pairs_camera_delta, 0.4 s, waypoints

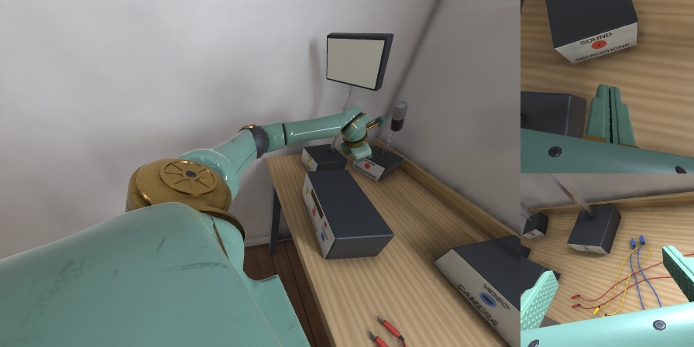R 392 246 -161, 52 1 85, 60 70 -38, 110. L 370 -58 653, 53 41 74, 11 83 -55, 0. Base. Head 68 39. Camera 493, 0 -77 -63

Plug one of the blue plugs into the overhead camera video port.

R: position x=+0 y=+0 z=+0 rotation rx=+0.1 ry=+0.4 rz=+0.3 | L: position x=-78 y=-6 z=-52 rotation rx=+1.1 ry=+0.2 rz=-0.4 grip=+5 | base forward=+0 left=+0 turn_left=+0.0
